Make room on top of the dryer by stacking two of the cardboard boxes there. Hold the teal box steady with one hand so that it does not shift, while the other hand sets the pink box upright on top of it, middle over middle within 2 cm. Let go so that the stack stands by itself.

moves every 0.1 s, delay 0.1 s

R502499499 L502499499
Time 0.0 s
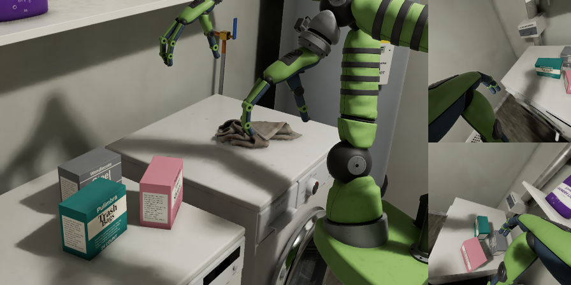C526 R484606588500600500412500452118t515472641i523610644m506610644e595577609 L529610496500600500588500548118t515527641i523390644m506390644e634574461

hold
Re499503507
Re498504512
R501499500e497505514 L501500500
Re497505513
Re497505513
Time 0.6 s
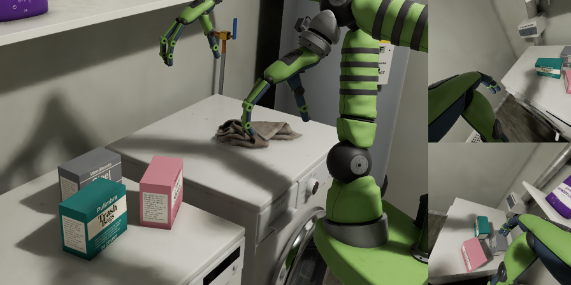C526 R484606588500600500412500452118t515472641i523610644m506610644e595578612 L529609496500600500588500548118t515527641i523390644m506390644e635574461

Re497505513
Re497505513
Re496506513
Re496506513
Re496506513
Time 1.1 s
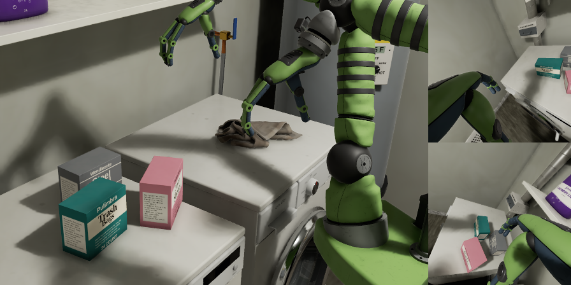C526 R484606588500600500412500452118t515472641i523610644m506610644e593581618 L529610496500600500588500548118t515527641i523390644m506390644e634573461

Re496506513
Re495507513
Re495507513
Re494507513
Re494507513
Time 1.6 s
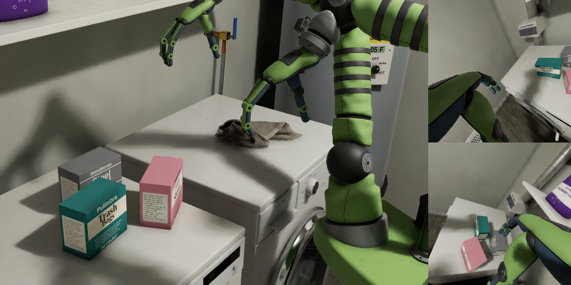C526 R484606588500600500412500452118t515472641i523610644m506610644e591584624 L529610496500600500588500548118t515527641i523390644m506390644e634574461

Re494508512
hold
hold
hold
R501503498500501501500 L500503500498502501500
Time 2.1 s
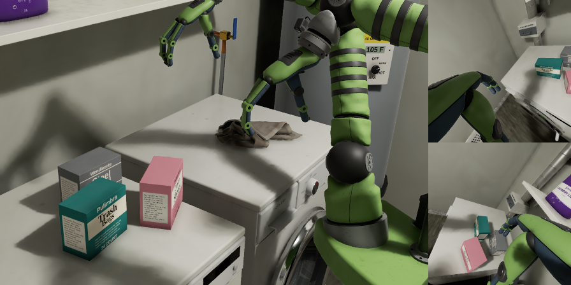C526 R484606588500600500412500452118t515472641i523610644m506610644e588586628 L529610496500600500588500548118t515527641i523390644m506390644e634574461

R499507497500502501500 L497508502496503501500
R497514495500504502500 L493515505493506502500
R495519493500506503500 L490521507491508503500
R494526492499508504500 L487528509488511503500
R493529491499509505500 L485532511486512504500
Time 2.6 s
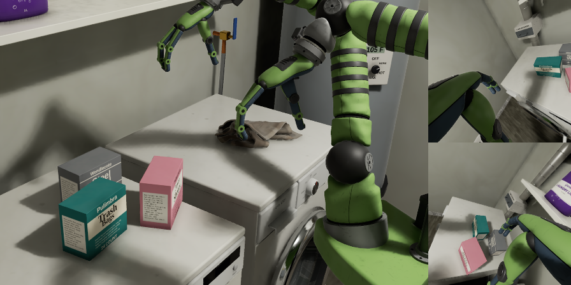C526 R482611587498600500410498456118t515472641i523610644m506610644e590586628 L526615497498600492591505542118t515527641i523390644m506390644e633574462

R492532491499510505500 L483534512484513504500
R492532490499510505500 L483535512484513505500
R492533490499510505500e505498497 L483536510484514504500
R492533489499510505500e503497496 L484536510485514504500
R492532489499510505500 L484536511485514504500
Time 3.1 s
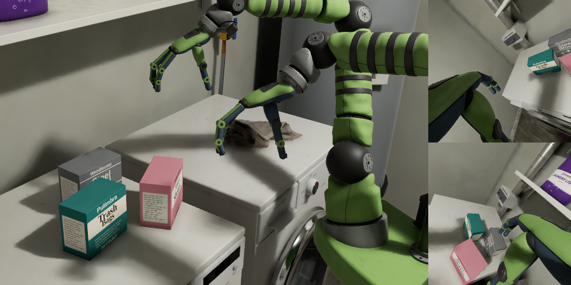C526 R478626583491600499405491471118t515472641i523610644m506610644e594586628 L518630502488594469596518520118t515527641i523390644m506390644e628574467

R492532490500510505500 L484536511485513505500
R492532490500509505500 L484536511484513505500
R492533489499509505500 L484536510484514505500
R492533490499510505500 L484537510484514504500
R492533490499510505500 L484537510485514504500
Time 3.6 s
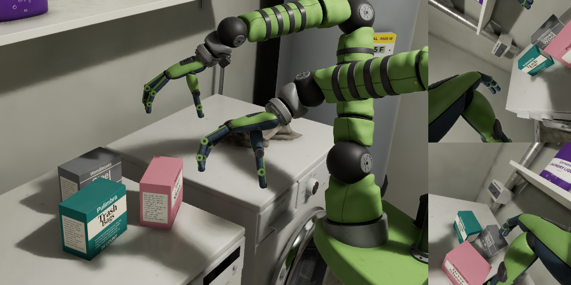C526 R473641578483599500402483486118t515472641i523610644m506610644e594583622 L508647506474583450596526492118t515527641i523390644m506390644e620576475

R492533489499510505500 L484537510485513504500
R492532490499510505500 L484537509485513505500
R491532490499510504500 L484537510484514505500
R492532490499510504500 L484537509484514505500
R492529491499509504500 L484537509484514504500
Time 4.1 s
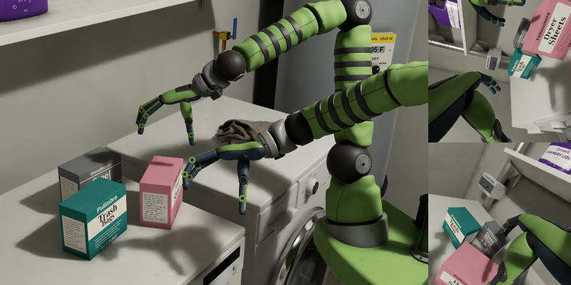C526 R468657574476597502403476502118t515472641i523610644m506610644e588579613 L499663510457566439590526465118t515527641i523390644m506390644e610580484

R494524492500507504500 L484537509485514504500
R496517494500506504500 L484537509485514504500
R497512495500504503500 L485536508485513504500
R499506498 L486532507486512504500
L488528506488510504500e479519517
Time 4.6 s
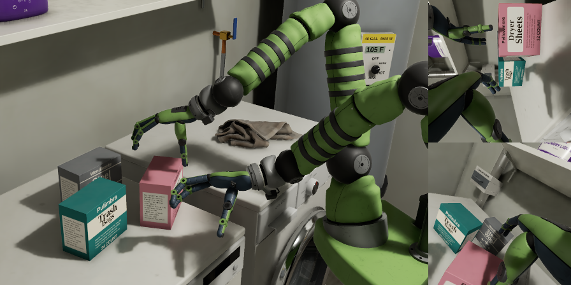C526 R464668571471596504405471513118t515472641i523610644m506610644e579578609 L490680514440547436578519441118t515527641i523390644m506390644e597588493

L491521504491508503500
L495514503494506502500
R502498499 L498506501
L500502500
hold
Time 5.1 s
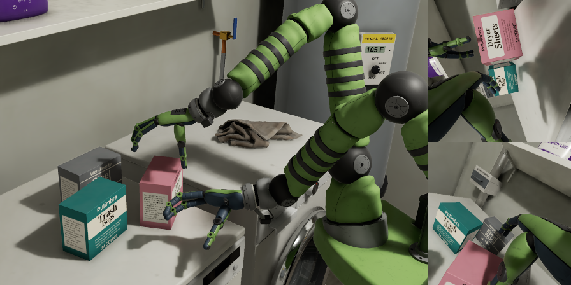C526 R464669571471596504405471514118t515472641i523610644m506610644e579578609 L485689516430536438570513429118t515527641i523390644m506390644e590595498

hold
hold
hold
L502498500499500500500
R503498500 L502497499
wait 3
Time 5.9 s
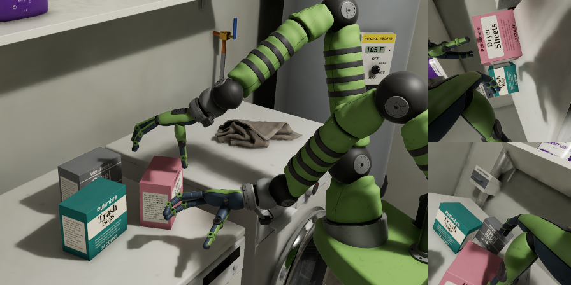C526 R465668571471596504405471514118t515472641i523610644m506610644e579578609 L485689516430535438570512429118t515527641i523390644m506390644e590595498

hold
R502504499
R504511500 L502499500
R504522501500501500500
R504529501
R503534501
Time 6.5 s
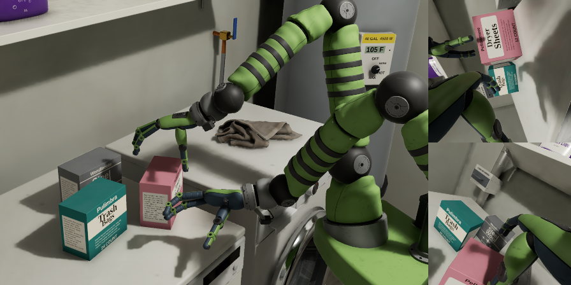C526 R465672571471596504405471514118t515472641i523610644m506610644e577578608 L485689516430535438570512429118t515527641i523390644m506390644e590595498

R503534500
R503529500
R502523500t500503501i500497500m500497500
R501515500t500504502i500495500m500495500
R501509499i500495500m500495500
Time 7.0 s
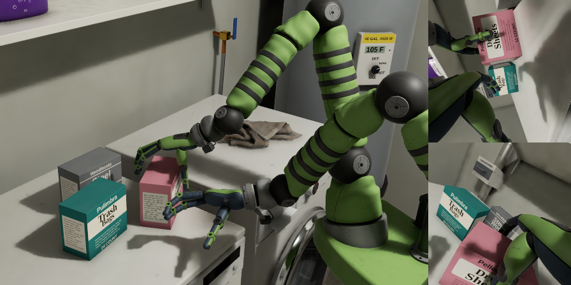C526 R466687571471596505405471514118t515473641i523610644m506610644e568579605 L485689516430535438570512429118t515527641i523390644m506390644e590595498

R502504499t500506501i500495500m500495500
Rt500504501i500499500m500499500
Rt500505502i500496501m500498500
Rt500502500i500498500m500498500
Rt500504500i500496500m500495500
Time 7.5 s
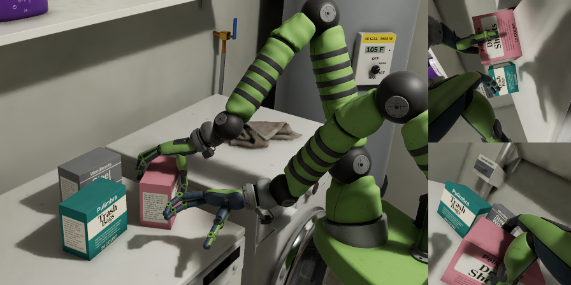C526 R466690571471596504405471515109t515480643i523604644m506604644e566579604 L485689516430535438570512429118t515527641i523390644m506390644e590595498

Rt500502499i500497500m500495500
Rt500502499i500496500m500495500
Rt499502502i500496500m500495500
Rt500504500i500496500m500495500
Rt500503500i500496500m500495500
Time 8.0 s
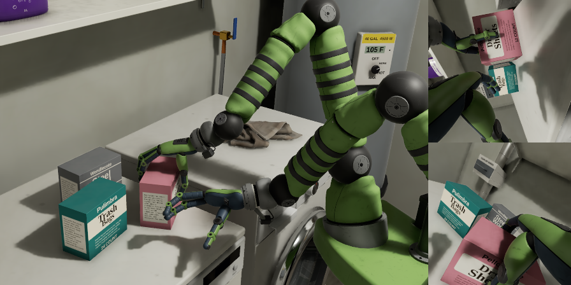C526 R466690571471596505405471514099t515484643i523597644m506597644e566579604 L485689516430535438570512429118t515527641i523390644m506390644e590595498

Rt500506498i500496500m500495500
Ri500496500m500495500
Ri500496500m500495500
Ri500496500m501500500
Rt501505503i500498500m500498500
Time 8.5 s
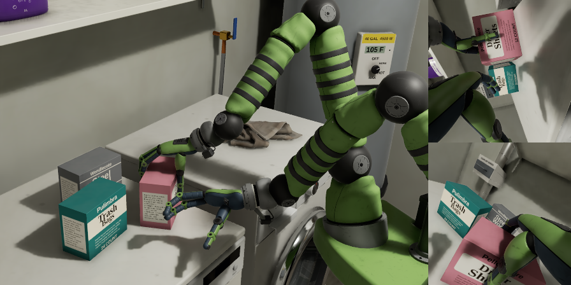C526 R466690571471596505405471514093t515485644i523593644m506592644e566579604 L485689516430535438570512429118t515527641i523390644m506390644e590595498

Rt501513507i500491500m500493499
Rt500518507i499486500m500490499
Rt500516503i499486499m500491498
Rm500492499
hold
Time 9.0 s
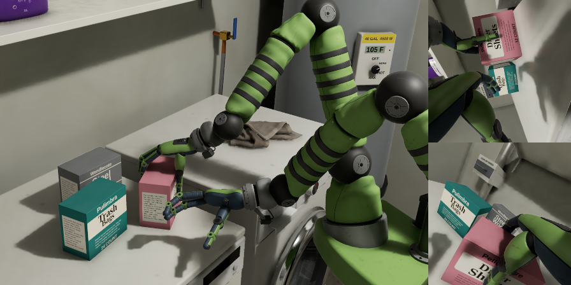C526 R466690571471596505406471514085t515491647i523591644m506591644e566579604 L485689516430535438570512429118t515527641i523390644m506390644e590595498

hold
R501493499
R501487498
R500477495
R500469491500501500500
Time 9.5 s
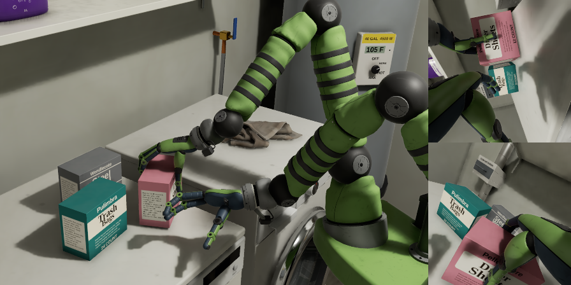C526 R466688571471596505405471515088t515489646i523592644m506592644e567579604 L485689516430535438570512429118t515527641i523390644m506390644e590595498

R499459484500503500500
R498452478500504500500
R496448472500505500500
R496447468500506500500
R495448465500507500500
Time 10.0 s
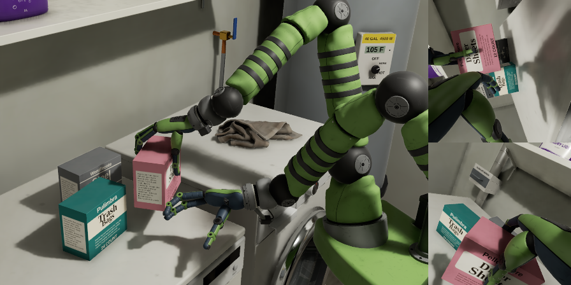C526 R464668562472596506406471520088t515489646i523592644m506592644e573578606 L485689516430535437570512429118t515527641i523390644m506390644e590595498

R493451465500507500500 L501499500
R486457467500507500500 L498499504
R478465470500507501500 L493499510
R468475473500507501500 L486499519
R460484477500507501500 L480499526
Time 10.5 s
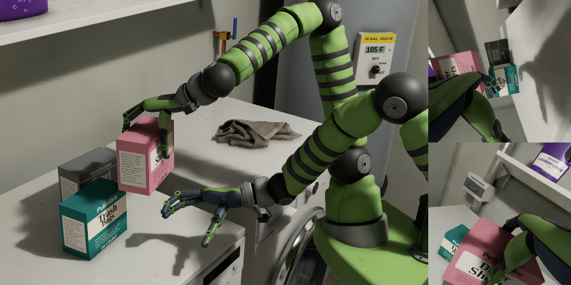C526 R457649547472596509409471530088t515489646i523592644m506592644e566578600 L483689518430535437570512429118t515527641i523390644m506390644e589595499

R452493480500507500500 L474499534
R448499483501507501500 L470499538e487522525
R451502486501507501500 L467499542e487526528
R459502489500506501500 L467498543
R470500492500504501500 L467498543
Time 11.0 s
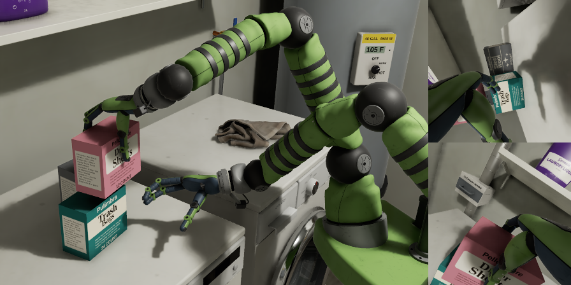C526 R435647539474596513413471541088t515489646i523592644m506592644e546583585 L469689535431535437570512430118t515527641i523390644m506390644e584604509

R480500494500503501500 L467498543
R490499496 L467498543
R497498498 L468498542
L471498538
L475498533
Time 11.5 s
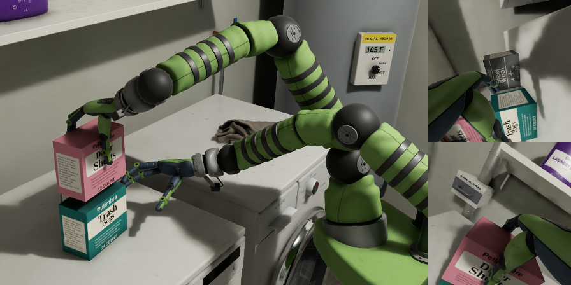C526 R427648537474596514415471544088t515489646i523592644m506592644e539587579 L454689553431536437570512430118t515527641i523390644m506390644e577621520

L481498524
L487499516
L494498508
hold
L501498500
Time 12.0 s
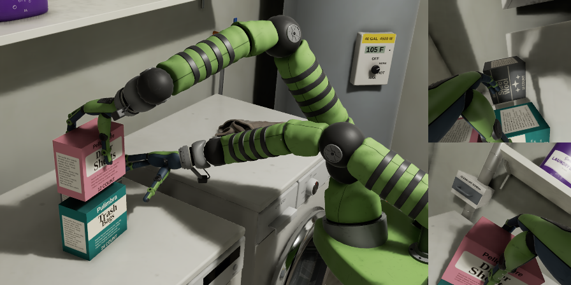C526 R427648537474596514415471544088t515489646i523592644m506592644e539587579 L445688564431535437570512430118t515527641i523390644m506390644e572634525

hold
hold
L498502495
L494504490
L487508481
L483510475
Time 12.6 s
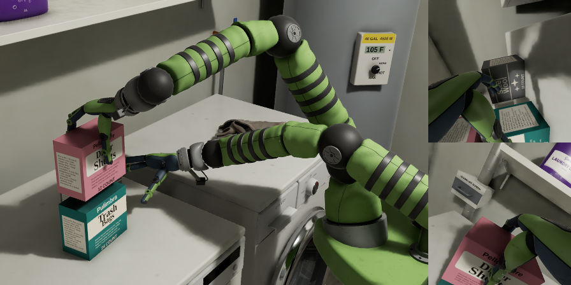C526 R427648537474596514415471544088t515489646i523592644m506592644e539587579 L443690562430535437570512429118t515527641i523390644m506390644e571635525

L480513471
L480513471
L483511475
L487508480t500498501i500503500m500503500
L492505486500501501500t500496502i500505500m500505500
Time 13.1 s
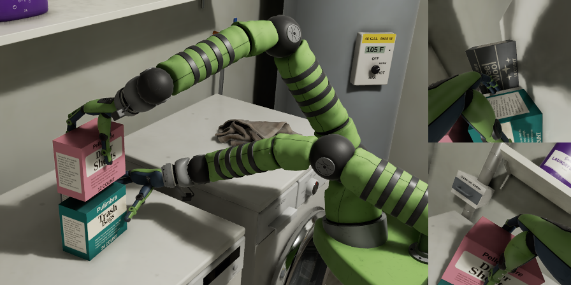C526 R427648537474596514415471544088t515489646i523592644m506592644e539587579 L434696549430535437570512429118t515527641i523390644m506390644e566639520

L495503490i500505500m500505500
Lt500495501i500505500m500505500
Lt500497501i500501500m500501500
Lt500493502i500507500m500505500
Lt500491502i500504500
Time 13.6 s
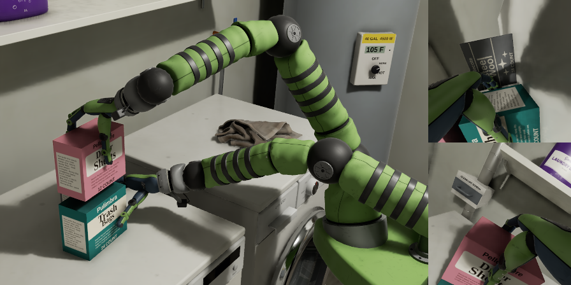C526 R427648537474596514415471544088t515489646i523592644m506592644e539587579 L432697546430535438569513429111t515522643i523396644m506396644e565641518

Lt500488500i500505500m500505500
Li500505500m500505500
Li500505500m500505500
Lt500500499i500505500m500505500
Li500505500m500505500
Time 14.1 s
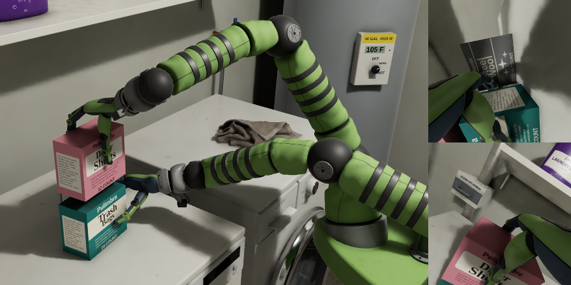C526 R427648537474596514415471544088t515489646i523592644m506592644e539587579 L432697546430535438569513429090t516509643i523405644m506404644e565641518

Li500501500m500505500
Lt500502501i500499500m500505500
Lt500499501i500501500m500501500
Lt500493504i500506500m500503500
Lt500491502i500508500m500503499
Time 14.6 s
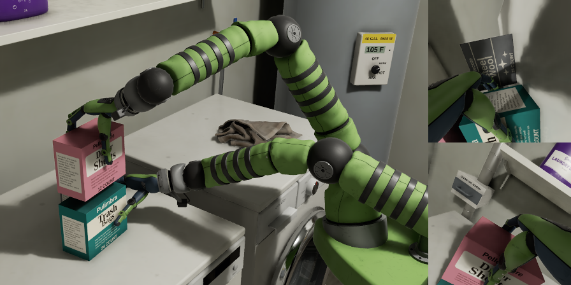C526 R427648537474596514415471544088t515489646i523592644m506592644e539587579 L432697546430535438569513429092t515514645i523406644m506407644e565641518

Lt500489503i500508500m500504500
Lm500504500
Lt500491501i499507500m500505500
Li499507500
hold
Lt501489502m500504499
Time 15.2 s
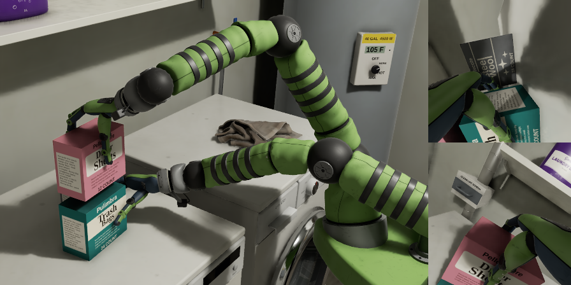C526 R427648537474596514415471544088t515489646i523592644m506592644e539587579 L432697546430535438569513429090t514513645i523408644m506407644e565641518

hold
R502500499
R502503499
R502507499
R501511499
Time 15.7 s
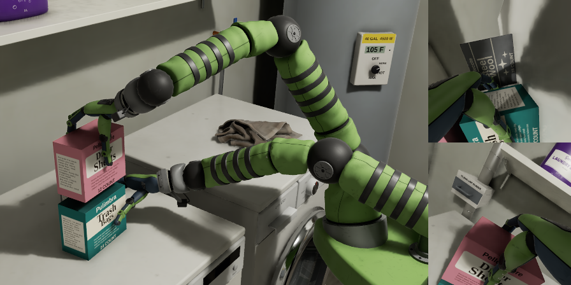C526 R427649537474596514415471544088t515489646i523592644m506592644e539587579 L432697546430535438569513429091t515513644i523406644m506406644e565641518

R501513499500501500500t502515503i500488500m499491498
R501513499
R502510499
R502506499
R502502499
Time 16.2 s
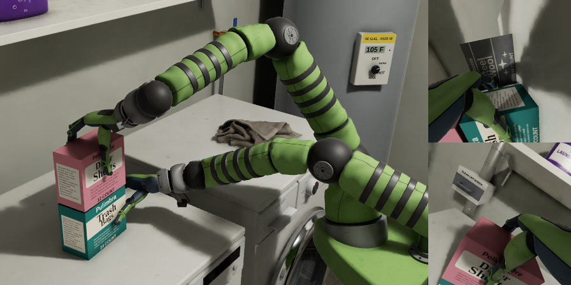C526 R427655536474596514415471545089t516488645i523592644m506592644e537588578 L432697546430535438569513429091t515512644i523406644m506406644e565641518

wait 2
R502499500t500512503i499491500m500493499
R502498500t500504501i500497500m500498500
Rt500499501i500501500m500501500
R502497500t501503500i500501500m500501500 Lt502492503i499507500m500505500
R502496500t500498498i500502500m500502500 Lt501497501i500502500m500502500
Rt500496497i500503500m500503500 Lt500501501i500499500m500499500
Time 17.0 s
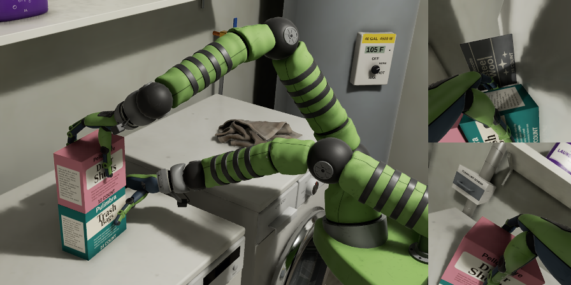C526 R427656536474596514415471544091t516488646i523593644m506593644e537588578 L432697546430535438569513429091t515512644i523406644m506406644e565641518

R501496499t500493498i500506500m500507500 Lt500495500i500499500m500499500
R501495499t500488497i500512500m500513499 Lt500501499i500498500m500498500
R502492499i500516499m500515499 Lt500499500i500498500m500498500
R502488499t499492498i500510500m500509500 Lt501502501i500495500m500495500
R502480499i500503500 Lt501513498i500489500m500488500
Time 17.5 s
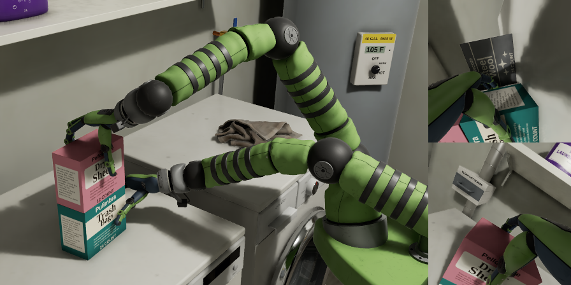C526 R427654536474596514415471544118t516475641i523607644m506607643e537588578 L432697546430535438569513429096t515514644i523402644m506402644e565641518

R502472499 L502498500t500518495i500486500m500486500
R504464500 L504497503t500513496i500491500m500491500
R506458500 L508494508t500505498i500497500
R509454501 L513491515m500501500
R512453502 L518488520
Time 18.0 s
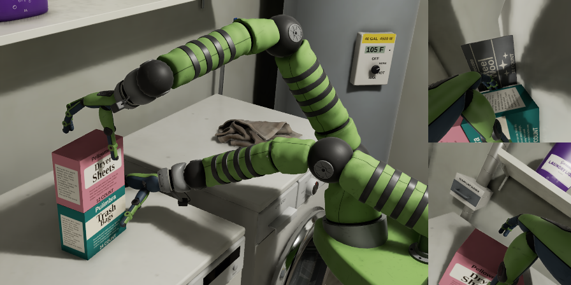C526 R427643536474596514415471544118t515472641i523611644m506610644e540587579 L432697547430535438569513429118t515528641i523389644m506389644e565640518

R515457503 L523485525
R515462502 L527482528
R513471502 L532480529
R510480502 L535477527
R507489500 L535478523
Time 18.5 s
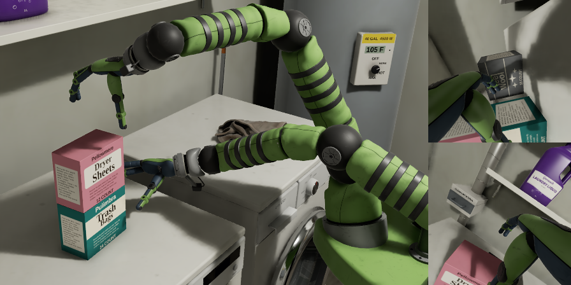C526 R432624538474596514415471545118t515472641i523611644m506610644e545584580 L441691558430535438569513429118t515528641i523389644m506390644e571634524

R504494500 L532480517
L526484512
L519488508
L511493504
L506497501
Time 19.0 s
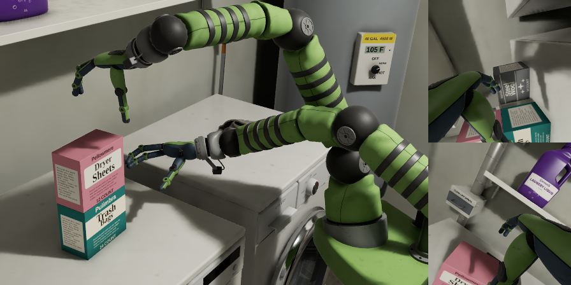C526 R434620538474596514415471545118t515472641i523611644m506610644e545584581 L456682568429535438569513429118t515528641i523389644m506390644e579624527

hold
hold
hold
hold
hold
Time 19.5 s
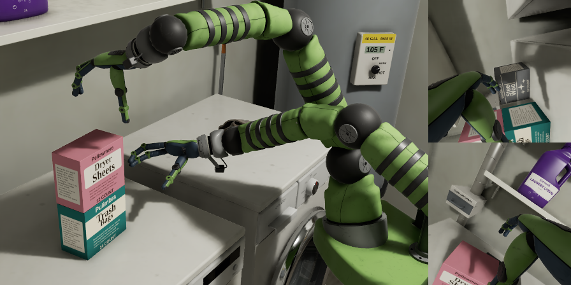C526 R434620538474596514415471545118t515472641i523611644m506610644e545584581 L457681568430535438569513429118t515528641i523389644m506390644e580623527

hold
hold
hold
hold
hold
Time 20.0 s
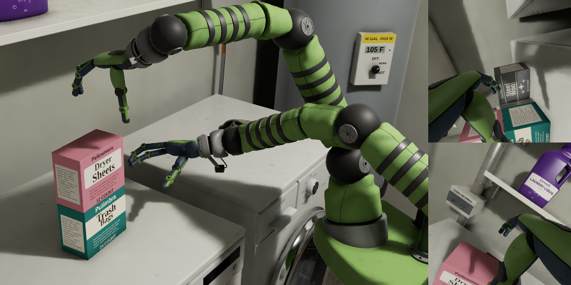C526 R434620538474596514415471545118t515472641i523611644m506610644e545583581 L457681568430535438569513429118t515528641i523389644m506390644e580623527

done
